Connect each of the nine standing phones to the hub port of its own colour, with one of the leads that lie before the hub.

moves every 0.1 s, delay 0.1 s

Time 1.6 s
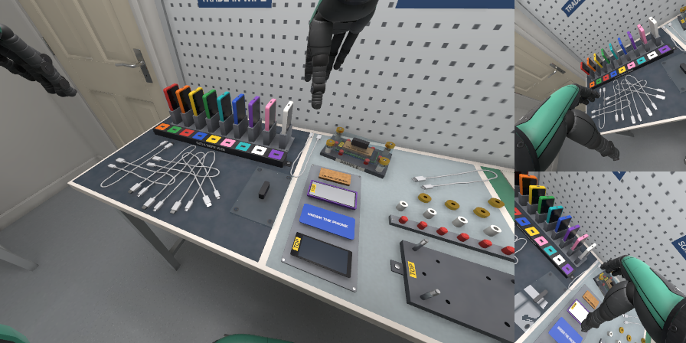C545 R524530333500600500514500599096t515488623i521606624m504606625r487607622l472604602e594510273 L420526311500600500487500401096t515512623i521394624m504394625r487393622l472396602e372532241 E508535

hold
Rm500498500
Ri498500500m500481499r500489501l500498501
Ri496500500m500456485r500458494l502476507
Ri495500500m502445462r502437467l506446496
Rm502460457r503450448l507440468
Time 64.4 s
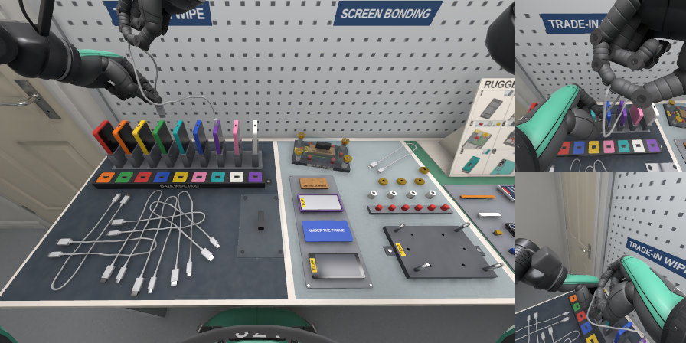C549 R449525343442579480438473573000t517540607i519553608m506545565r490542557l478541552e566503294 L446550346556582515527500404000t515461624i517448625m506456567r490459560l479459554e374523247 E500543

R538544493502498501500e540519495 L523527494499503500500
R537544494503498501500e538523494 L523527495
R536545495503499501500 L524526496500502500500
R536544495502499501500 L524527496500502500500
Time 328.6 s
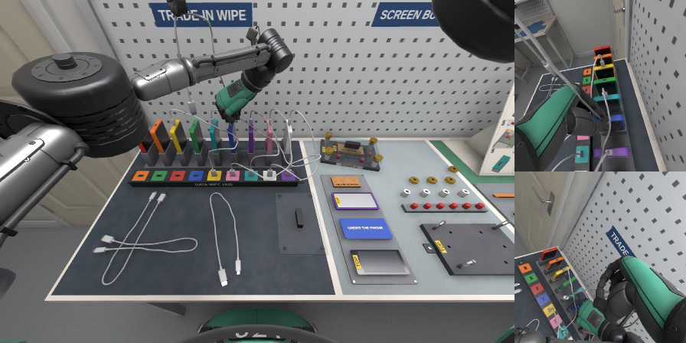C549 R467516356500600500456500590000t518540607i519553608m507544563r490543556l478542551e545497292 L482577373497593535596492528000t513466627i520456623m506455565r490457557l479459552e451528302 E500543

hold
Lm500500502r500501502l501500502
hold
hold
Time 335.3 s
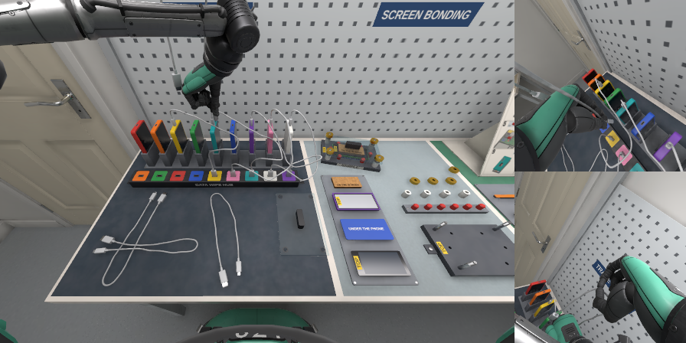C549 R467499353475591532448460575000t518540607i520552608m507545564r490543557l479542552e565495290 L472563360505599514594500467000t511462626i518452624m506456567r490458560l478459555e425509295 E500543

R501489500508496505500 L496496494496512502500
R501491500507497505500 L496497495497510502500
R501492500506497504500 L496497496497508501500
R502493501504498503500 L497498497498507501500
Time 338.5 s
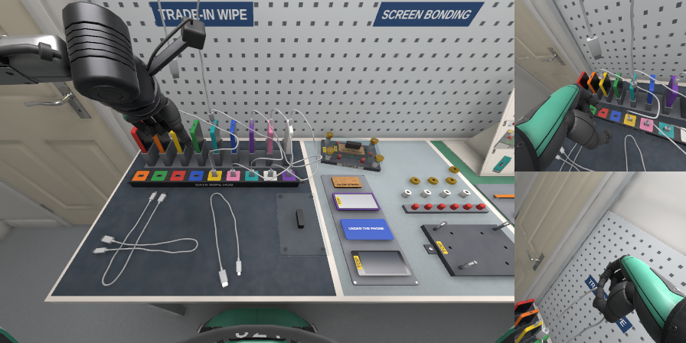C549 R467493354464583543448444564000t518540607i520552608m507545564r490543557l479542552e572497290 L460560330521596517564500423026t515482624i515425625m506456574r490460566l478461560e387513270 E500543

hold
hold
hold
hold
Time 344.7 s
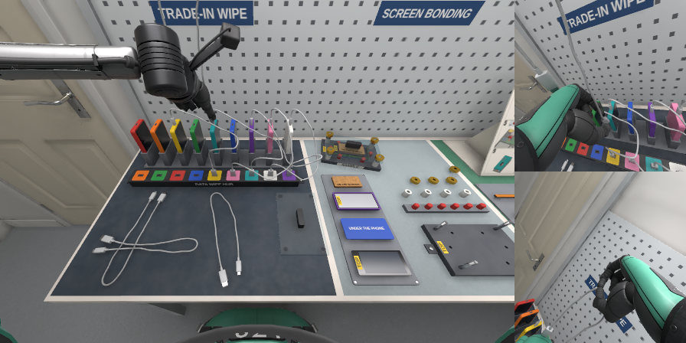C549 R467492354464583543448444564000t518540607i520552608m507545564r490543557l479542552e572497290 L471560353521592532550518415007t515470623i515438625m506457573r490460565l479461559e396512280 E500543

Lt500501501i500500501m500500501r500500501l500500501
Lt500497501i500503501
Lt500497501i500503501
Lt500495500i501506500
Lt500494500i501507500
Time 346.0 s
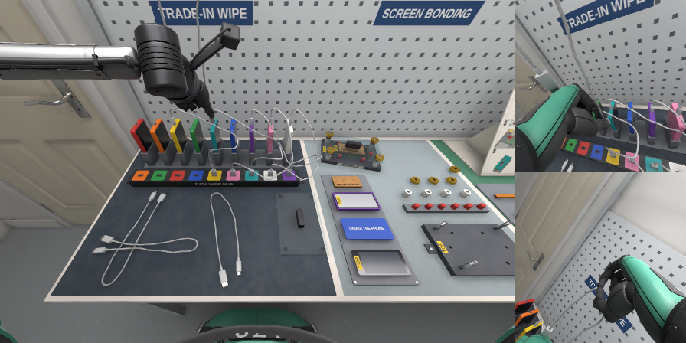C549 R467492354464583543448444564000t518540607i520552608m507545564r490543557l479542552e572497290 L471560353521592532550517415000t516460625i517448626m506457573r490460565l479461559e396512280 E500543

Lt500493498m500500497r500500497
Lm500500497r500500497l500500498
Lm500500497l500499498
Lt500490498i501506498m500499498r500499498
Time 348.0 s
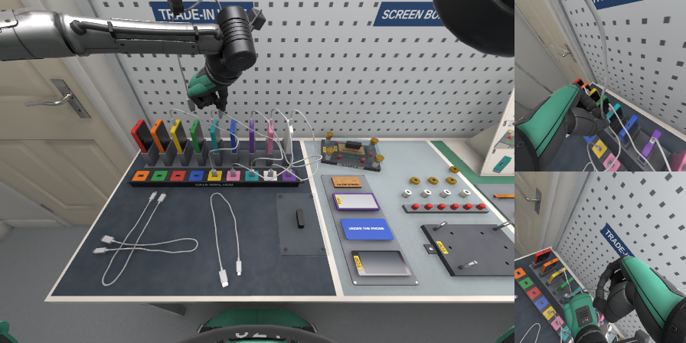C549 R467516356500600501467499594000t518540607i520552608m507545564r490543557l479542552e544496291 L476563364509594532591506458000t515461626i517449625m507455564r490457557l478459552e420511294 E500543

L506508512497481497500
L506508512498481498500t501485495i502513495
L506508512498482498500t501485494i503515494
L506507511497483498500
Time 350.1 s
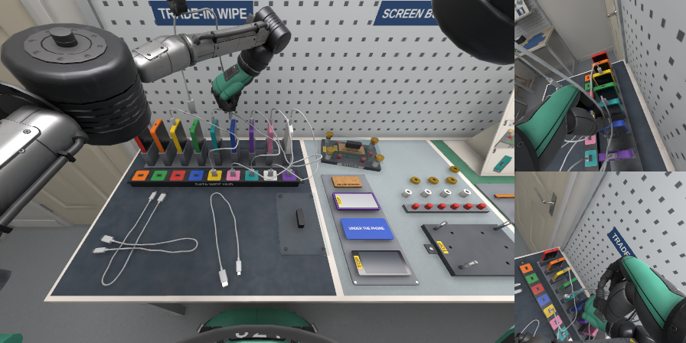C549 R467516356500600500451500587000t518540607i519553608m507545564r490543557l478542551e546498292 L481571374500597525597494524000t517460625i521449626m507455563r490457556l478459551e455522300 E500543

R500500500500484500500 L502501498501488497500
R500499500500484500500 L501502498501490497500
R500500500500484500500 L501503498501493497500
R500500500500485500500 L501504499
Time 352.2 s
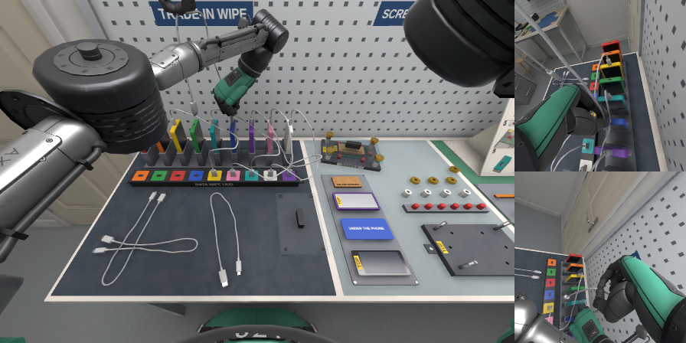C549 R467516356500600500414500552000t518540607i519553608m507544563r490543556l478542551e544503294 L482573373501597526591488540000t517460625i521449626m507455563r490457556l478459551e460525300 E500543

R500500500500486500500 L500502500
R500499500501491500500 L500502499
L500503499
hold
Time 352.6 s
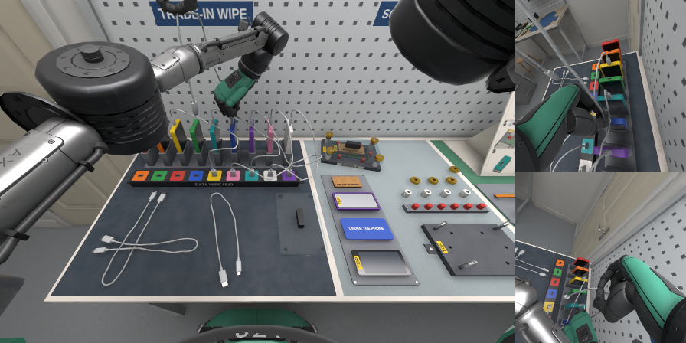C549 R467516356500600500407500536000t518540607i519553608m507544563r490543556l478542551e540502293 L482574373501597526591488540000t517460625i521449626m507455563r490457556l478459551e460526300 E500543

hold
hold
hold
hold
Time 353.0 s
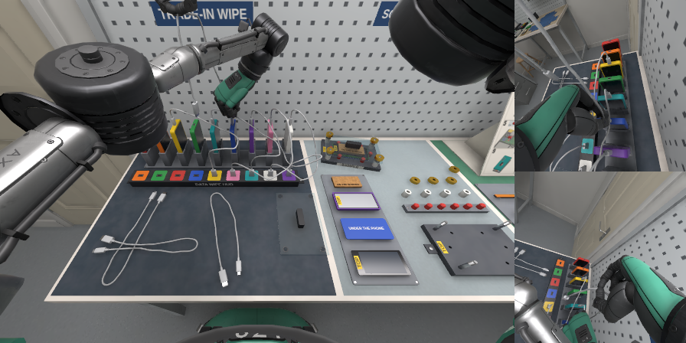C549 R467516356500600500407500536000t518540607i519553608m507544563r490543556l478542551e540502293 L482575373501597526591488540000t517460625i521449626m507455563r490457556l478459551e459526300 E500543

hold
L499502500
L499503500
hold
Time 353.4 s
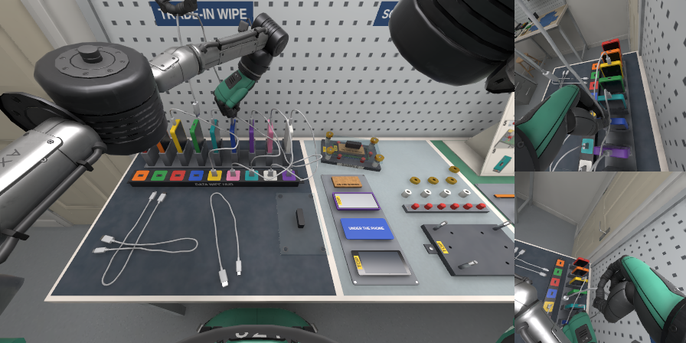C549 R467516356500600500407500536000t518540607i519553608m507544563r490543556l478542551e541502293 L482575373501597526591488540000t517460625i521449626m507455563r490457556l478459551e459526300 E500543

hold
L500505502500494499500t500482494i499517493
L499506503500489499500t500481493i499518492
L499508502500491500500t500480493i500519492
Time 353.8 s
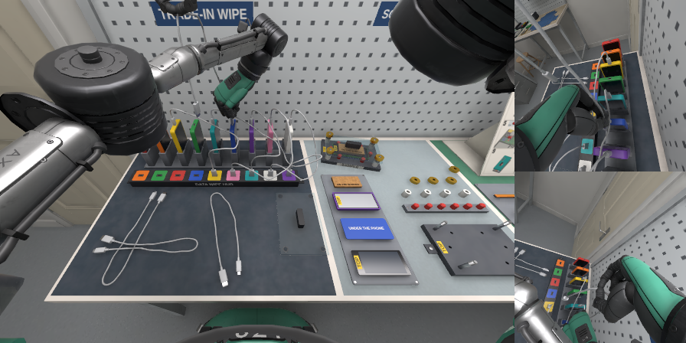C549 R467516356500600501407500536000t518540607i519553608m507544563r490543556l478542551e541502293 L482575373501597526590488542000t516460625i520449626m507455563r490457556l478459551e461526300 E500543

L500509501
L499510501
L499512501
L499511502
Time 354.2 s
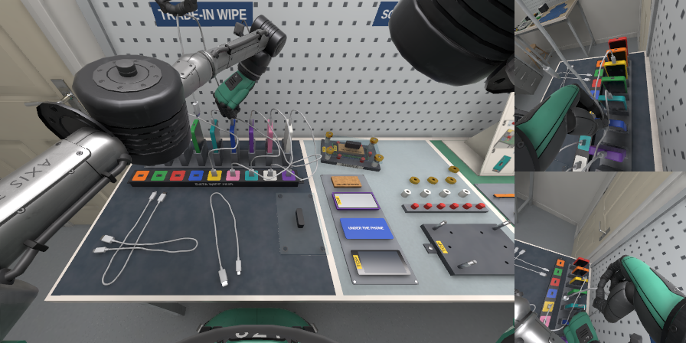C549 R467516356500600501407500536000t518540607i519553608m507544563r490543556l478542551e540502294 L481576374498596527586488549000t515460625i517449625m507455563r490457556l478459551e467529299 E500543

L500512501
L500512501t502480492
hold
hold
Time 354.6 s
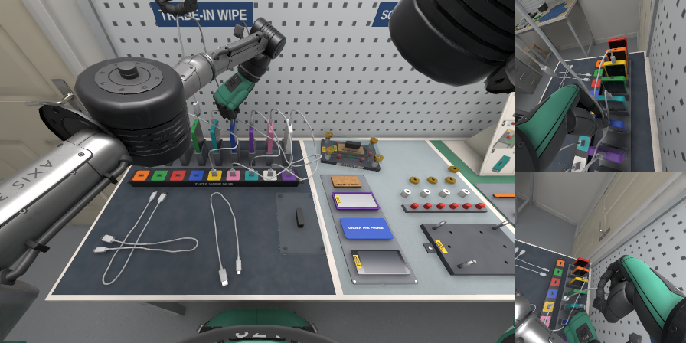C549 R467516357500600501407500536000t518540607i519553608m507544563r490543556l478542551e540502294 L481577374498596527586488549000t515460625i517450625m507455563r490457556l478459551e467529299 E500543

L500506501
L500500500t502480493i503517493
L500500500t501487495i501510496m500500502r500501502l501500501
L500500500t501500498i500496499m500501507r500502506l501502503
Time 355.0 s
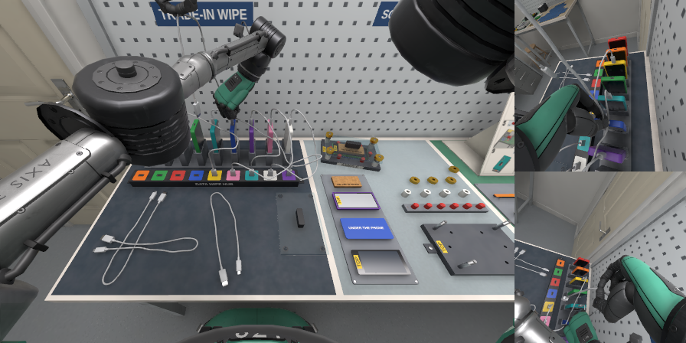C549 R467516356500600501407500536000t518540607i519553608m507544563r490543556l478542551e541502293 L481576374499596526586488549000t514461625i517451625m507455563r490457556l478459551e467528299 E500543

Lt501508499i498485501m500500508l501502507
Lt501510499i498484500r500501507
Lt501510500i498485500m500500505
Lt500505500i499495500r500501503l500500502
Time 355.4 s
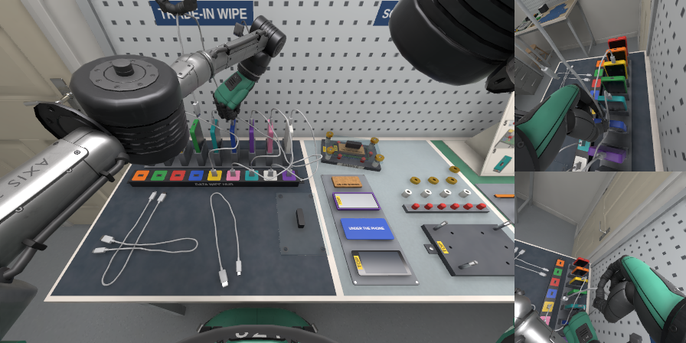C549 R467516356500600500407500536000t518540607i519553608m507544563r490543556l478542551e540502293 L481576374499597526586488549005t515467624i516439625m507455571r490459563l479461557e467528298 E500543

Lt500501500i500500501
Lt500502500i500499500r500500501
L500500498500502500500i500499500
L500500496500505501500
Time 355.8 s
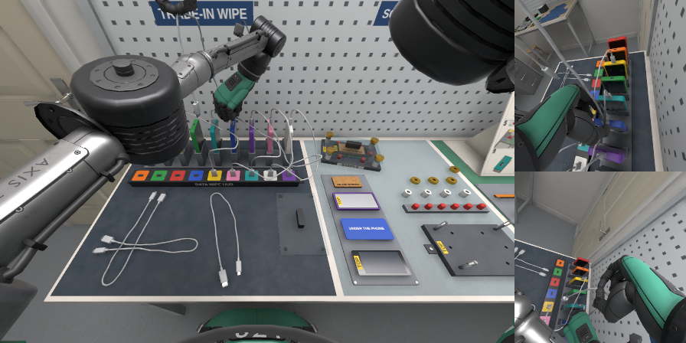C549 R467516356500600500407500536000t518540607i519553608m507544563r490543556l478542551e541502293 L481576374499597526586488549012t515472624i515434626m507456574r490460566l479461559e467528298 E500543

L499499493500508502500t500503500i500497500
L499499491500511502500i500497500
L499499489500514502500t500505501i500495500
L500499487500516503500t500503500i500497500
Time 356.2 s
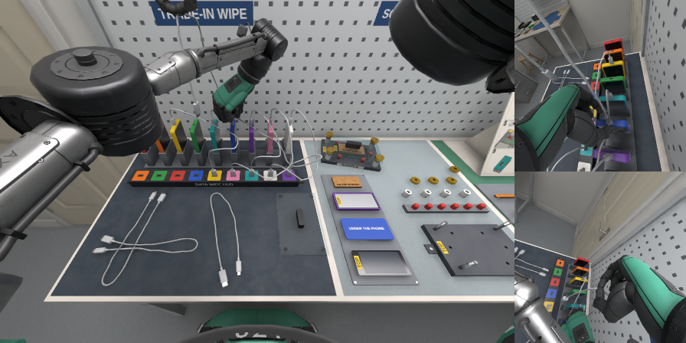C549 R467516356500600500407500536000t518540607i519553608m507544563r490543556l478542551e541502293 L481576371499596526591490540016t515475624i515431625m507456574r490460566l479461559e456527301 E500543

L500499486500517504500t500506500i500495500
L500499485500518504500t500504500
L500499485500518504500
L500498482500518503500
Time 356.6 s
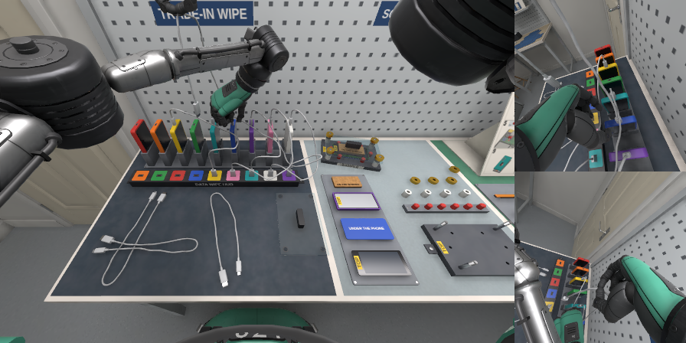C549 R467516356500600500407500536000t518540607i519553608m507544563r490543556l478542551e541502293 L481576366501596527598494517025t515481624i515426625m507456574r490460566l479461559e443524301 E500543

L498495475502518503500e470482494
L495492466503517503500e468470490
L493488458504513502500e470465486
L492485454504508500500e472465483
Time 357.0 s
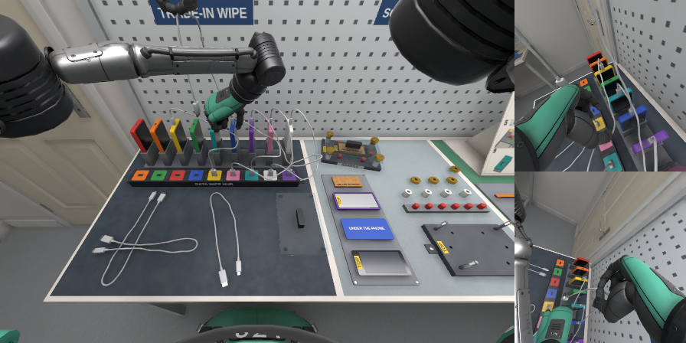C549 R467516356500600500407500536000t518540607i519553608m507544563r490543556l478542551e540502293 L480574357504595530600499492026t515482624i515425625m507456574r490460566l479461559e431517299 E500543

L491485452505505499500e475469482
L490485453505503499500e479471481
L489481457506502499500e479476481
L490478461507503499500e473502489
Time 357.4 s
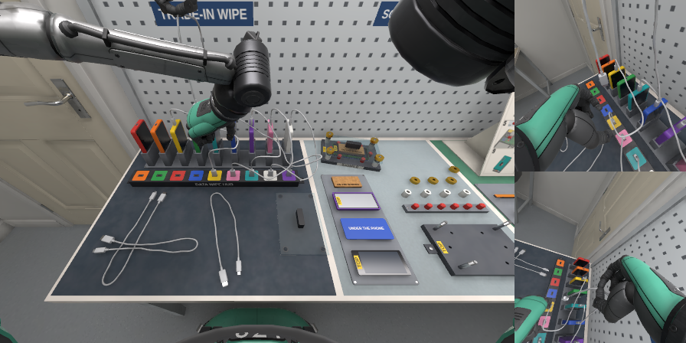C549 R467516356500600500407500536000t518540607i519553608m507544563r490543556l478542551e541502293 L476568339507593537598499482026t515482624i515425625m507456574r490460566l479461559e420505292 E500543

L488475468508504498500e468523494
L486472477509504498500e471519492
L487472485509503498500e478504488
L490476488508503499500e483496487
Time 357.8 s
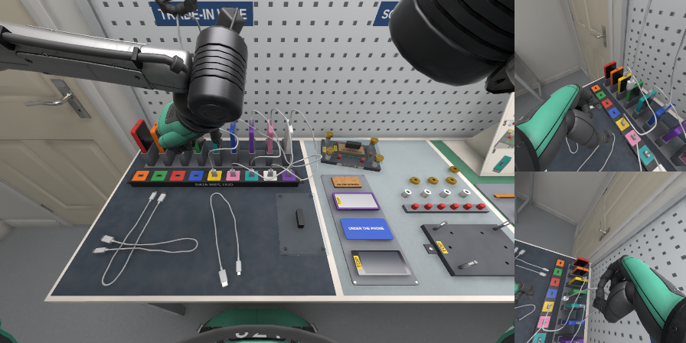C549 R467516356500600500407500536000t518540607i519553608m507544563r490543556l478542551e541502293 L471558326512588547597499477026t515482624i515425625m507456574r490460566l479461559e408508287 E500543

L493482491506502499500e488493488
L495487494505501499500e492494491
L497493497e496496495
hold
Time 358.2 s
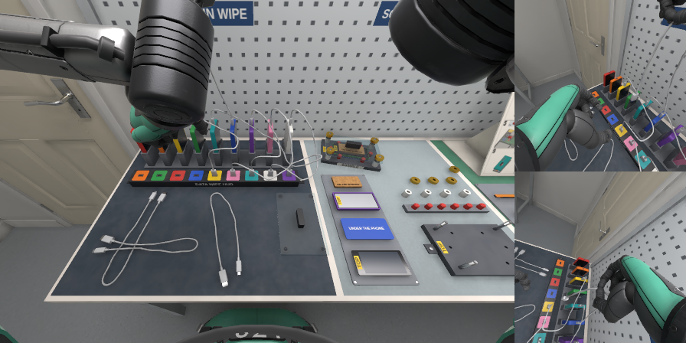C549 R467516356500600500407500536000t518540607i519553608m507544563r490543556l478542551e540502293 L468550322515582555596500474026t515482624i515425625m507456574r490460566l479461559e403506283 E500543

hold
hold
L500500507e501495498
L499501516500500501500e502489496
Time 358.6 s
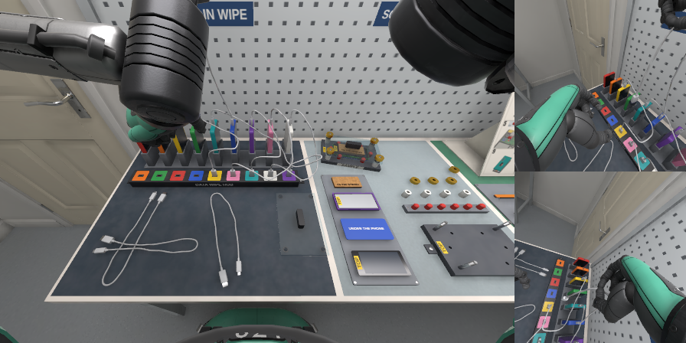C549 R467516356500600500407500536000t518540607i519553608m507544563r490543556l478542551e541502293 L468549322515582555596500474026t515482624i515425625m507456574r490460566l479461559e402505282 E500543

L497502526e503485494
L496503532500500501500e504490497
L496503535e504497501
L496504534499501501500
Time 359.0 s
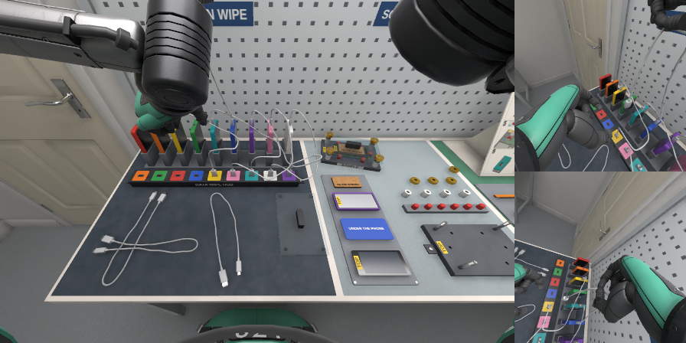C549 R467516356500600500407500536000t518540607i519553608m507544563r490543556l478542551e541502293 L467550332514582555596501474026t515482624i515425625m507456574r490460566l479461559e403501281 E500543

L497503530
L498502526500500501500t500496500i500503500
L499500521t500494500i500505500
L499500517t500494500i500505500
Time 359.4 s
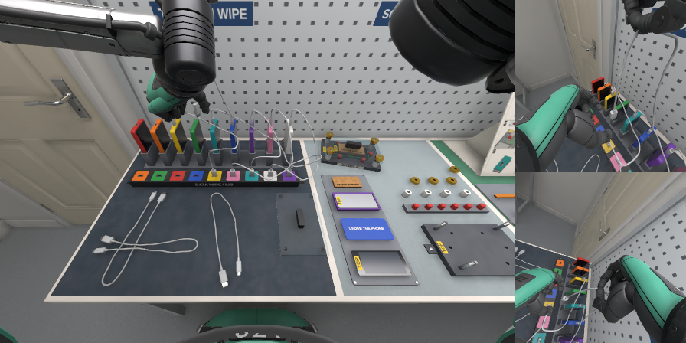C549 R467516356500600500407500536000t518540607i519553608m507544563r490543556l478542551e541502293 L466551344513583554596502473025t515481624i515426625m507456574r490460566l479461559e405502283 E500543

L499499512t500498500i500502500
L500499509t501494499i501507499m500500499r500500498l500500499
Lt500499500i500502500m499500500r500500499l501500500
Lt500495499i500506499m500500499r500500499l500500499
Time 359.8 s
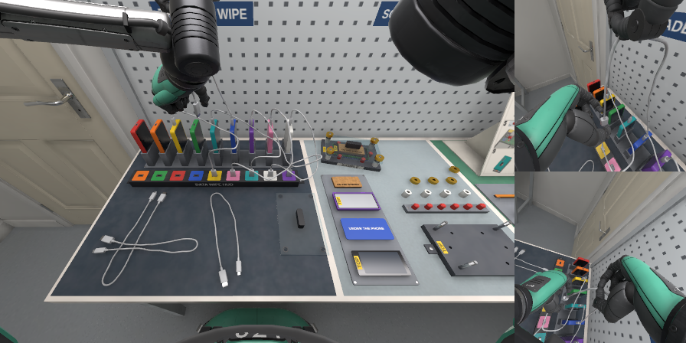C549 R467516356500600500407500536000t518540607i519553608m507544563r490543556l478542551e541502293 L465551350513583554596502473016t515475624i516431625m507456574r490460566l478461559e406503284 E500543

Lt499502500i499498500m500500501r500500501l500500501
Lt500502500
Lt500500501i500501501
Lt500496500i500504500
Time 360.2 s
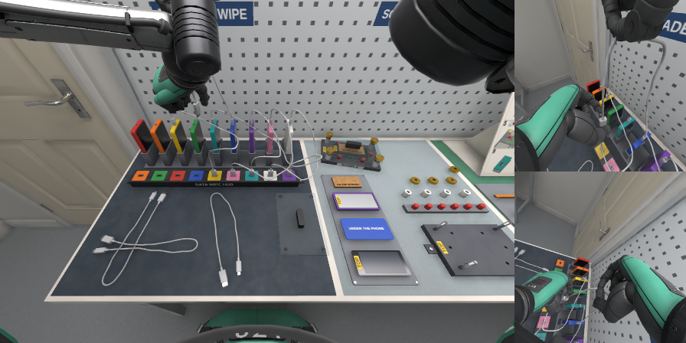C549 R467516356500600500407500536000t518540607i519553608m507544563r490543556l478542551e541502293 L465551350513583555596502473015t515474624i515432625m506456574r490460566l478461560e407503284 E500543

Li500505500
Lt500495500i500506500
hold
Lt500497500i501505500
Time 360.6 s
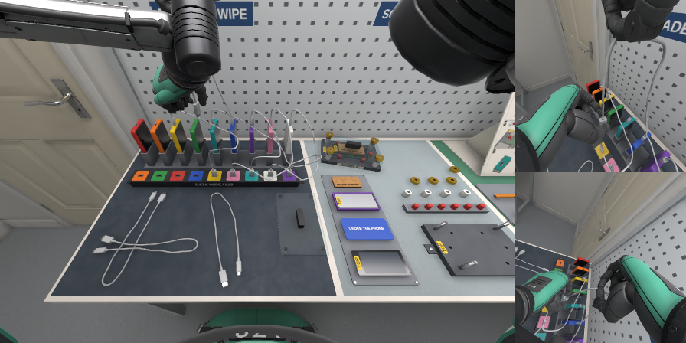C549 R467516356500600500407500536000t518540607i519553608m507544563r490543556l478542551e541502293 L465551350513583555596502473007t515469624i515438626m506456574r490460566l478461560e407503284 E500543

Lt500496500i501506500
Lt500496500i501506500
Lt500496500i501506500
Lt500496500i501505499
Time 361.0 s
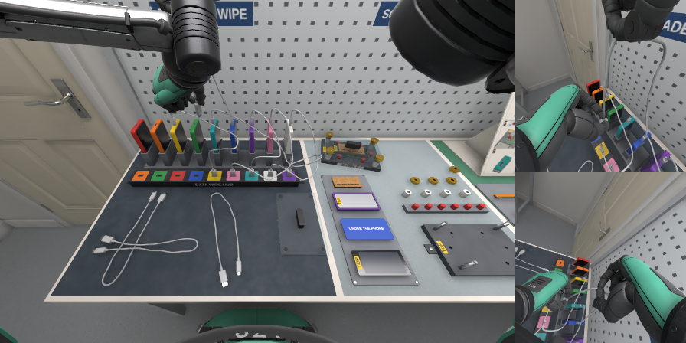C549 R467516356500600500407500536000t518540607i519553608m507544563r490543556l478542551e541502293 L465551350513583555596502473000t515465624i516445626m506456574r490460566l478461560e407503284 E500543

Lt500495500i500504499
Lt500499500i500504499
Lt500496498i500506498m500500499r500500499l500500499
Lt500494498i501508498m500500497r500500497l501500497
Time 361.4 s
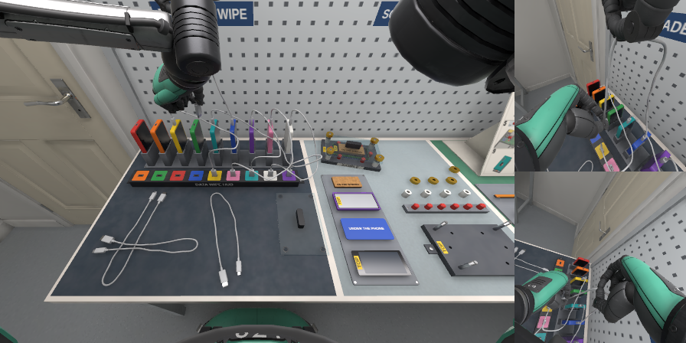C549 R467516356500600500407500536000t518540607i519553608m507544563r490543556l478542551e541502293 L465551350513583555596502473000t515463625i516448626m506456574r490460566l478461560e407503284 E500543

L500500500
R501500500 Lm500500497r500500497l501500497
R505505498500501502500 L498503499500502500500m500500497r500500497
R510512495500502505500e539506509 L497506498500505500500t500494498m500500497l500499498
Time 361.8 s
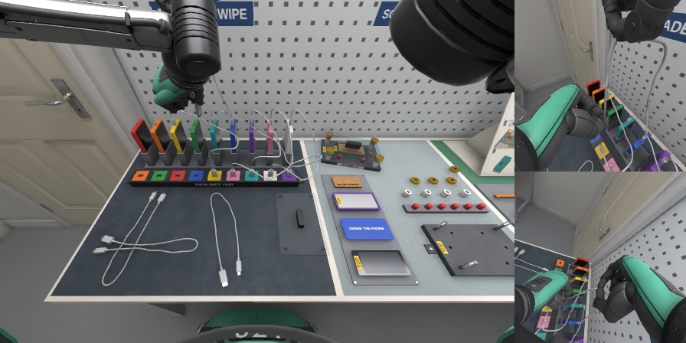C549 R467516356500600500407500536000t518540607i519553608m507544563r490543556l478542551e541502293 L465551350513583555596502473000t515462625i517450625m506456571r490460562l479461556e407503284 E500543

R514519493500503507500e551510509 L495511497500507500500i501506498m500500497r500499498e486504492
R514525491500503507500e549514506 L494514496499510500500t500493498m500500497l500499498e482505489
R512531489500502507500e546519504 L490517495499512499500r500499498e477511486
R510536487500502508500e544521502 L488521495499515499500i501506498e472514482
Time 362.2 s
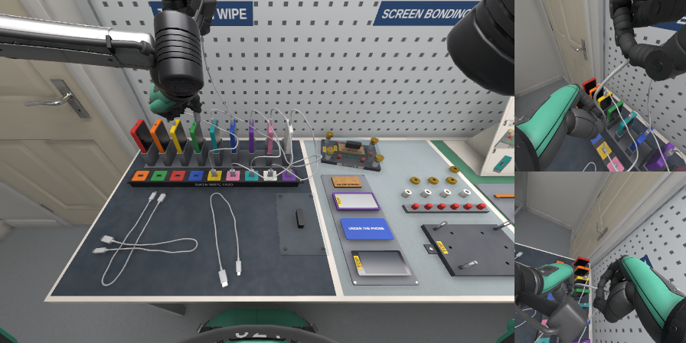C549 R472525354491600501409491539000t518540607i519553608m507544563r490543556l478542551e558506296 L463556349519583552593502462000t515462624i517450625m506456567r490459560l479460554e401505281 E500543

R508540486500503508500 L486525494500517499500i501507498m500500499r499499498
R507545486500503508500 L486527493500519499500t500492498
R506548486500503508500 L486527494499519499500t500491497i501508497m500500499l500499499
R505548488500503508500e529524495 L487526495499520499500t500490497
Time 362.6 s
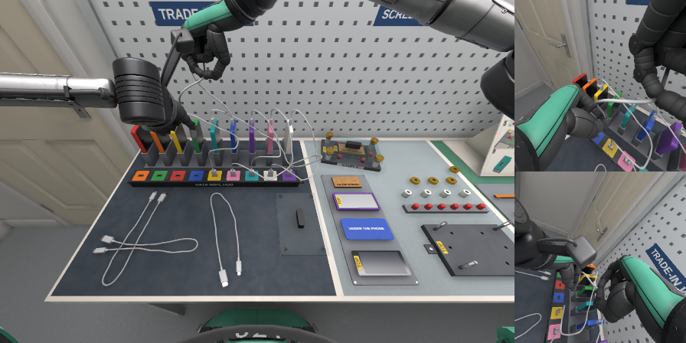C549 R475542349480598503412481543000t518540607i519553608m507544563r490543556l478542551e575515296 L458567347532583545581501441000t516462625i517452625m506456566r490458558l479459553e390512273 E500543

R504547490500503507500e523522495 L488525497499520499500i501508497m500499499r500499499
R504544491500502507500e519521495 L487524498499519499500t500488497i501509497m500499498r500499499l500500499
R504542492500502508500e517522495 L487523500499519499500i502510496r500499498
R503541494500503508500e514521495 L488523501499519498500t501487496i502511496l500500499
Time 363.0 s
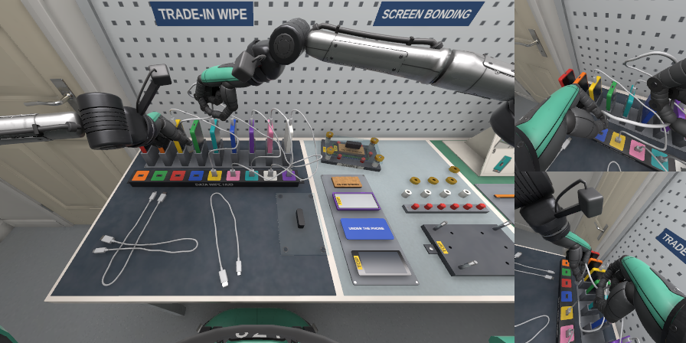C549 R476561344470595504416472546000t518540607i519553608m507544563r490543556l478542551e585524294 L453577345544583533562499421000t515461625i517451625m506455564r490457557l478459552e380521262 E500543

R501540496500503507500e510521496 L489521503500520499500t501487496i503513495m500500499
R499538498501502507500e505519498 L489520504500519499500t501487495e493514484
R498536499501502506500e502520499 L489520505500519499500t500485495
R497534500500503506500e500520499 L489519505499518499500t498489497i495507497m500500501r500500501
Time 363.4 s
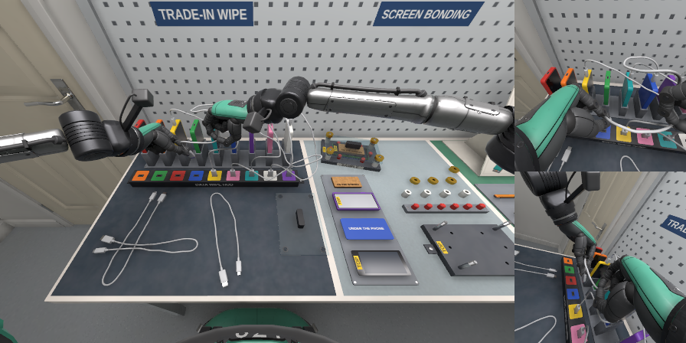C549 R476577343461592506421463549000t518540607i519553608m507544563r490543556l478542551e589532293 L449586346552583519538497408000t517461625i525453625m506455563r490457556l478458551e375527254 E500543

R496529501500503506500 L490515505500517499500i494505498m500501502l501500501e500505498
R496528501500502505500 L492515505500514499500t502495499e500506501
R500528502500502504500 L497517505500511500500i498505498m500500502r500501502l501501502
R505527503501502504500 L503518506500508500500
